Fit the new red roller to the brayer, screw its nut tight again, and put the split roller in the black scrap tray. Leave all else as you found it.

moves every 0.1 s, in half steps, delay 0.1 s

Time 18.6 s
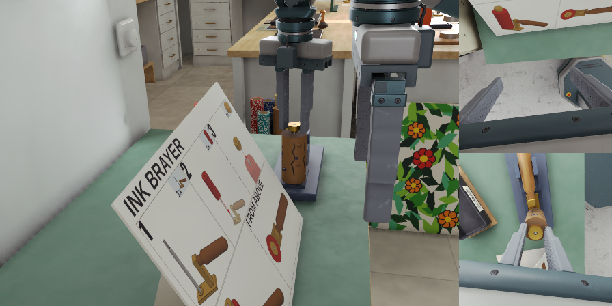C524 R528585472500600500580500440033e563507548 L536561366500600500516500599128e600512313

R502498500500648500500
R503498503500646500500
R502498502500646500500
R502498502500646500500e515458479
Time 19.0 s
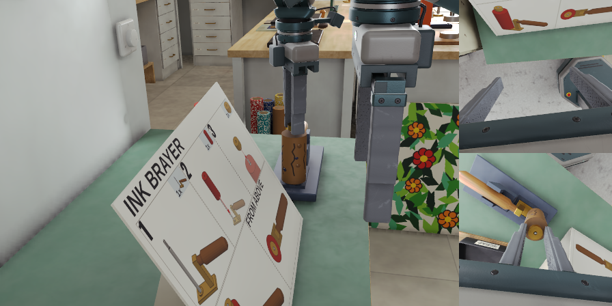C524 R528585471501600500511500401033e565501546 L536561366500600500516500599128e600512313

R502496500500648500500
R502496500500648500500
R504496501500648500500
R503498503502646500500
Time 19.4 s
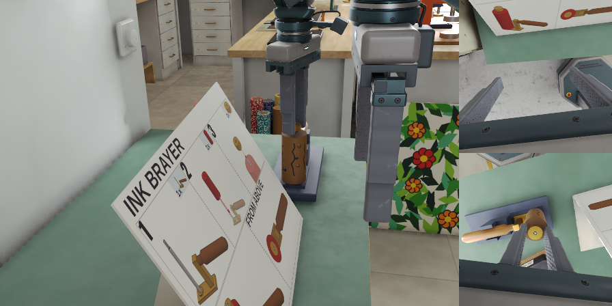C524 R528585471501600500434500425033e568494543 L536561366500600500516500599128e600512313

R502498502502646500500
R502498502500632500467
R502498500500556500500
R502498502500468500500
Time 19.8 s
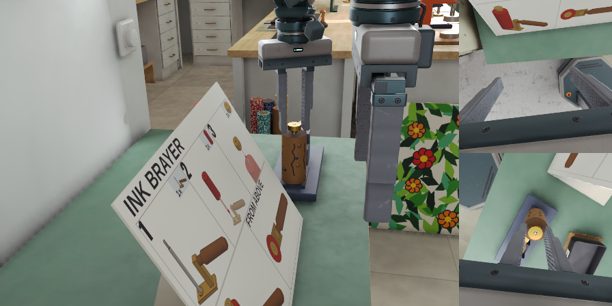C524 R528585471500600500400500495024e572487538 L536561366500600500516500599128e600512313

R502498502500398500500
R502498502500366500500
R502498502500356500500
R502498502500354502500
